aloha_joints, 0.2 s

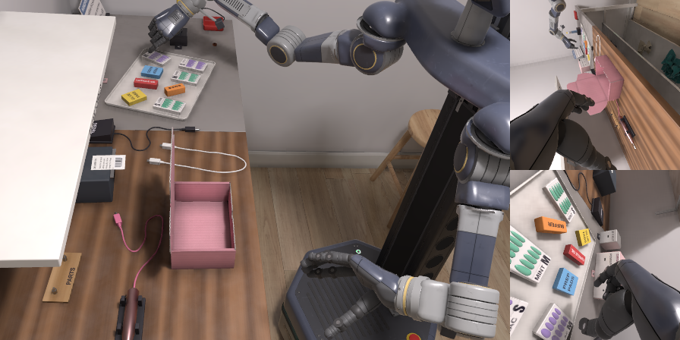R joints 64 71 -16 33 58 -77 -109, 525 -696 92, 39 -42 -82, 74 67 0, 37, tips 15 11 124, 15 83 125, 6 44 74, -10 40 66, -21 39 60. L joints 62 43 -20 98 88 -104 -112, 477 329 185, 83 -15 -53, 17 98 0, 96, tips 15 12 123, 21 -106 124, 4 -106 125, -13 -107 122, -28 -104 102. Torso joints 463. Base. Camera 810 701 904, -32 -66 -68, -93 35 10
[1.076, 0.757, -0.355, 1.716, 1.543, -1.807, -1.960, 1.00, 0.015, 0.012, 0.123, 0.021, -0.106, 0.124, 0.004, -0.106, 0.125, -0.013, -0.107, 0.122, -0.028, -0.104, 0.102, 1.116, 1.234, -0.283, 0.585, 1.014, -1.348, -1.904, 0.39, 0.015, 0.011, 0.124, 0.015, 0.083, 0.125, 0.006, 0.044, 0.074, -0.010, 0.040, 0.066, -0.021, 0.039, 0.060, 0.463, 0.000, 0.000, 0.000]

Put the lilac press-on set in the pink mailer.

[1.079, 0.757, -0.353, 1.709, 1.545, -1.809, -1.966, 1.00, 0.015, 0.012, 0.123, 0.021, -0.106, 0.124, 0.004, -0.106, 0.125, -0.013, -0.107, 0.122, -0.028, -0.104, 0.102, 1.117, 1.228, -0.285, 0.603, 1.012, -1.352, -1.894, 0.40, 0.015, 0.010, 0.124, 0.015, 0.083, 0.125, 0.006, 0.044, 0.074, -0.010, 0.040, 0.066, -0.021, 0.039, 0.060, 0.463, 0.000, -0.039, -0.009]
